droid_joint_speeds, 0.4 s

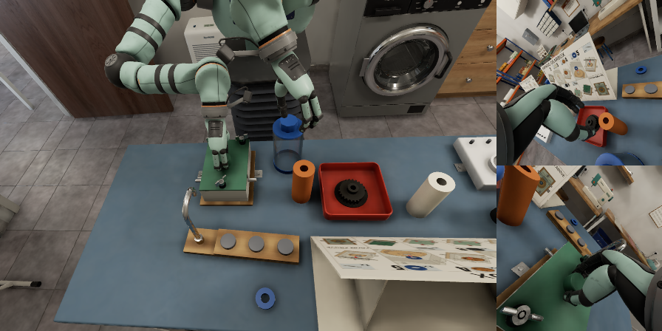R joints 64 45 -55 110 70 -108 107, 532 -114 80, 0 -2 -100, 100 -5 1, 29, tips 12 15 105, 19 57 106, 4 56 106. L joints 117 34 -90 80 119 -119 150, 577 51 253, 0 0 -100, -73 -68 0, 37, tips 12 -15 105, 18 -64 105, 3 -64 105. Torso joints 226. Base. Camera 940 8 601, -59 -9 -80, -2 99 -10

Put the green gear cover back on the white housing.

[0.00, 0.00, 0.00, 0.00, 0.00, 0.00, 0.00, 0.45, 0.000, -0.006, 0.000, -0.004, 0.030, -0.003, 0.000, 0.022, 0.000, 0.00, 0.00, 0.00, 0.00, 0.00, 0.00, 0.00, 0.54, 0.000, 0.000, 0.000, 0.000, 0.000, 0.000, 0.000, 0.000, 0.000, 0.000, 0.000, 0.000, 0.000]
